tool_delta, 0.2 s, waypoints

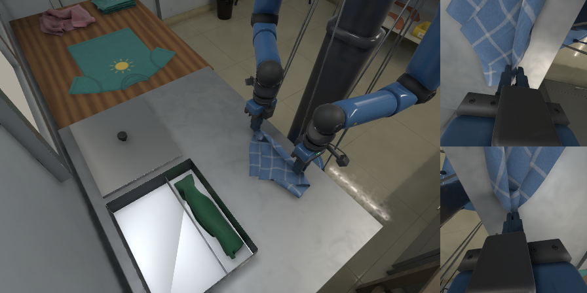R 140 696 593, -6 100 -4, -81 -7 -58, 2. L 266 696 420, -6 100 -5, 81 8 58, 14. Base. Camera 729, 2 81 58, 100 -2 0

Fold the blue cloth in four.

R500500500498501500498 L500501500500500500512 B500499500
